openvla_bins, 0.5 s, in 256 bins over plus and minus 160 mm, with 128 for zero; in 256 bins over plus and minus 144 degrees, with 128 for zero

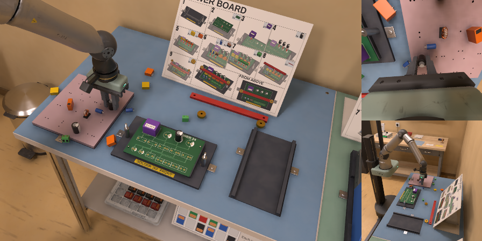R -218 -51 1005, -6 65 76, -92 -32 21, 21. Base. Camera 760, 6 -65 -76

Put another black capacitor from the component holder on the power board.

130 120 118 128 129 129 0 128 128 128
